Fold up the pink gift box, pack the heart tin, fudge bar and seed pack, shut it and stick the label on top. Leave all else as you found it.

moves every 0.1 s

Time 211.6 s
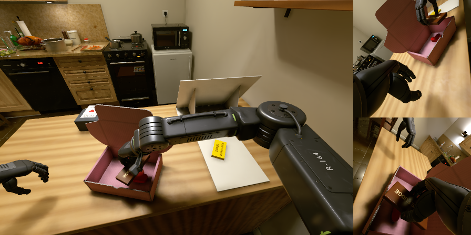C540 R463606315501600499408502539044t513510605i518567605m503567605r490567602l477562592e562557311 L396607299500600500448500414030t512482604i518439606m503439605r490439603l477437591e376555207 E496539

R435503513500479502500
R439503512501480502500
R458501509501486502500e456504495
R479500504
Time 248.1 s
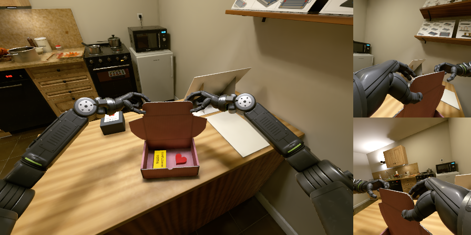C540 R516582368413547487468467589039t513513604i520565605m505565605r492534556l482533550e596588290 L471581365588548498480533408040t513487604i520435606m505434605r491466556l482468550e402589277 E496539

hold
Rt500505500m500495500 Li500506500m500505500
Rt500504500i500496500m500495500 Lt500496500i500506500m500505500
Rt500504500i500496500m500495500 Li500506500m500505500
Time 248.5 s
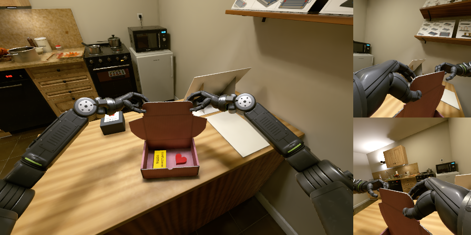C540 R516582368413547487468467589028t513519604i520560605m505559605r492534556l482533550e596588290 L471581365588548498480533408028t513482604i520442606m505440605r491466556l482468550e402589277 E496539

Rt500504500i500496500m500495500 Lt500497500i500506500m500505500
Rt500504500i500496500m500495500 Lt500497500i500506500m500505500
Rt500504500i500496500m500495500 Lt500497500i500506500m500505500
Rt500504500i500496500m500495500 Lt500497500i500506499m500505500
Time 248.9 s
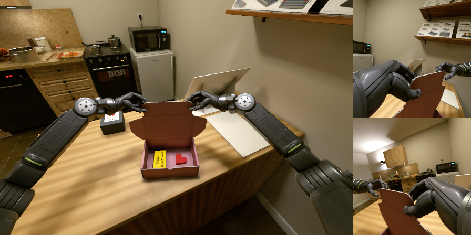C540 R516582368413547487468467589018t513523604i520555605m505553605r492534556l482533550e596588290 L471581365588548498480533408018t513478604i520449606m505447605r491466556l482468550e402589277 E496539

Rt500504500i500496500m500494500 Lt499496500i500506499m500505500
Rt500504500i500496500m500494500 Lt499496500i500506500m500505500
Rt500504500i500495500m500494500 Lt500496500m500505500
Rt500505500i500495500m500494500 Lt500496500i500504500m500505500
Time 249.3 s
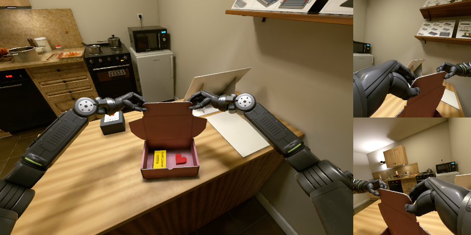C540 R516582368413547487468467589007t513527605i520550605m505546606r492534556l482533550e596588290 L471581365588548498480533408007t512474604i520455606m505453605r491466556l482468550e402589277 E496539

Rt499500500i500495500 Lt500496500i499500499m500505500
Ri500495500 Lt500497499i499504498m500501499
Rt500501499i500496500 Lt501489496i498508497m500503497r500500498l501499498
Rt501512497i499497499m499496498r500500499l500500499 Lt502482493i497511496m500506495l501500498
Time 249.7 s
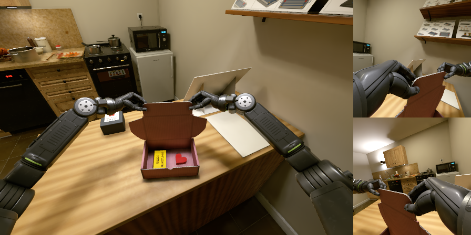C540 R516582368413547487468467589003t513527605i521545606m505542606r492534556l482533550e596588290 L471581365588548498480533408003t513472604i520456605m505457604r491466555l482467550e402589277 E496539

Rt502518494i498494497m499493496r500500497l501500498 Lt501489497i498507498m500503499r500500497l501500498
Rt501518494i498494496m499493496 L500499499t501488496i498509497m500501500l501500498
Ri498492496l501500498 Lt501487496i498511496m500501500r500500498
Rr500500498l501500498 Lt501485494i497512495m500503498r500500498l500500498
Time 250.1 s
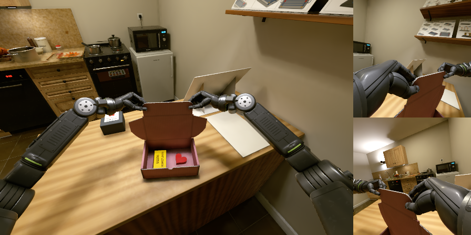C540 R516582368413547487468467589000t513531604i520546605m504539604r492534553l483533548e597588290 L471581365588548498480533408000t513471604i520456606m505460602r492466552l483467547e402588277 E496539

Rr500500498 Lt501482493r500500498l500500498
Rr500500498l500500498 Lt501481492i496512494m499503498r500500498
Lt501479492i496514494m499504498r500500498l500500498
Rr500500498l500500498 Lr500500498
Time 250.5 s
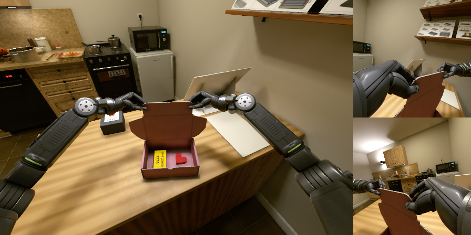C540 R516582368413547487468467589000t513531604i520546605m504539604r492534551l482533546e596588290 L471581365588548498480533408000t513470604i520456606m504461602r492466550l482467545e402589277 E496539

R500499499501500500500 L500500499502500500500
R500502503507500500500 L500502503508500500500
R499504507515500501500r500501498l500501499 L500504506515500501500
R500506505520500501500 L500506505520500501500t499479491m500502499r500499499l500499499
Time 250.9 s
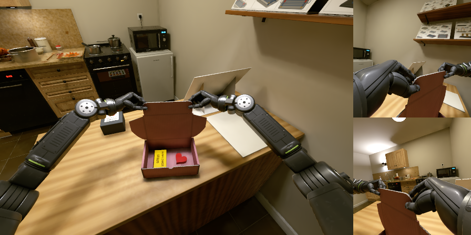C540 R516582370413548492468457585000t514531604i520546605m504539604r492534549l482533544e595590290 L471582367587548503480543412000t516470604i522456606m504463601r492466549l482467544e404591278 E496539

R500508501521500502500t500517493i498491496m501494496l500501499 L501507501521500501500e510518495
R500509498520500501500t499518492i497488495m500493496r499501499l500501499 L501509497521500501500e509520493
R499510497520500501500t498519492i497486494m499492495 L502510496520500502500t495481492i493516493m500501500r500499499l500499499e511521492
R498512496520500501500t495518492 L502513496521500502500e515525492
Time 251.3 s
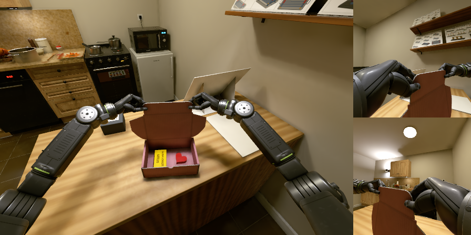C539 R517584370412547504470437571000t518534603i520547605m507540605r491535547l482535543e592597288 L471583367587547516480563425000t518468603i524453607m504463602r492465547l482466543e406597276 E496539

R498516496521500501500t494517493r500501499 L503516497522500502500t492484493
R498519496522500501500m497490494 L503519497523500502500
R498519496522500502500 L502520497522500502500i490519492m500504498r499499500
R498518495520499502500t494518492i498490496 L502518497520500502500t493483492i491516493m500507496
